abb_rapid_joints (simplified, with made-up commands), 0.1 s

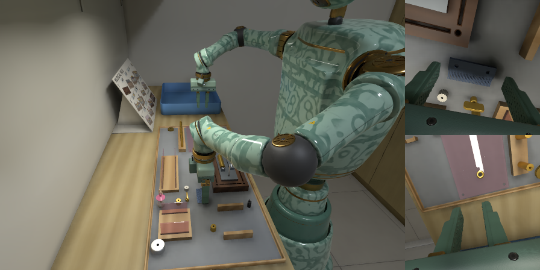R joints 99 71 -107 119 110 -91 -13, 398 -334 139, 0 0 -100, 100 -1 0, 27. L joints 78 31 -97 99 99 -92 98, 444 126 40, -1 1 -100, 0 100 1, 84. Torso joints 340. Base. Camera 528 703 570, -11 -86 -49, -99 11 3
T_ROB_R: MoveAbsJ [99.0,70.8,-106.7,119.3,110.5,-91.5,-12.9], v10, fine, tool0;
T_ROB_R: g_MoveTo 26.6;
T_ROB_L: MoveAbsJ [78.2,31.0,-97.3,98.6,98.9,-91.6,97.8], v10, fine, tool0;
T_ROB_L: g_MoveTo 83.8;
Set_torso [339.7];
Set_base [0.0,0.0,0.0];

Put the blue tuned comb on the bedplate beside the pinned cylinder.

T_ROB_L: MoveAbsJ [76.8,30.5,-97.4,97.4,97.3,-90.5,96.9], v60, fine, tool0;
Set_base [-0.1,0.0,0.0];
